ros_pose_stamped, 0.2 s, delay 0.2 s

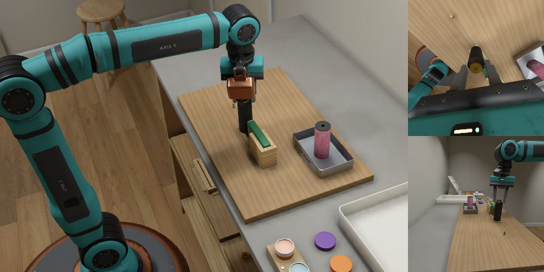R 535 -124 147, 0 0 -100, 76 -65 0, 40. Camera -154 -1069 1033, 38 65 -65, 81 -57 -10
pose: {position: {x: 0.5349, y: -0.1236, z: 0.1473}, orientation: {x: -0.908, y: -0.420, z: 0.000, w: 0.000}}
gripper: {position: 0.0400}

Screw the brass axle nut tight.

pose: {position: {x: 0.5352, y: -0.1232, z: 0.1624}, orientation: {x: -0.907, y: -0.421, z: 0.000, w: 0.000}}
gripper: {position: 0.0520}
